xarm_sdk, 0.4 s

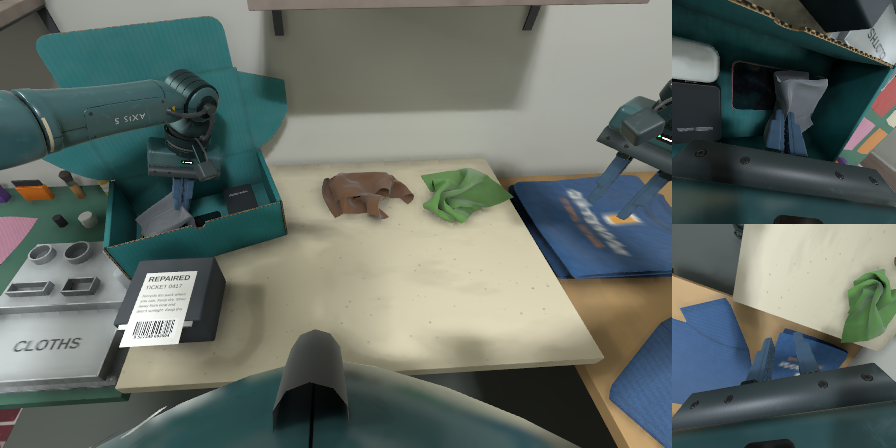R 404 -393 194, 1 1 -100, 83 55 1, 28. L 564 263 70, -12 36 -92, -30 87 38, 3. Base. Head -3 48. Camera 108 -4 499, 67 -4 -74, -5 -100 0
right.set_servo_cartesian([404.0, -393.0, 194.1, 179.6, -0.1, 123.7])
right.set_gripper_position(218)
left.set_servo_cartesian([564.5, 262.9, 70.4, 157.5, 0.3, -160.9])
left.set_gripper_position(22)
base.move(0.0, 0.0, 0.0)
head.move(-3.1, 48.0)

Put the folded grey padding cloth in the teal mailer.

left.set_servo_cartesian([570.7, 247.0, 51.7, 152.1, 0.5, -160.8])
left.set_gripper_position(7)
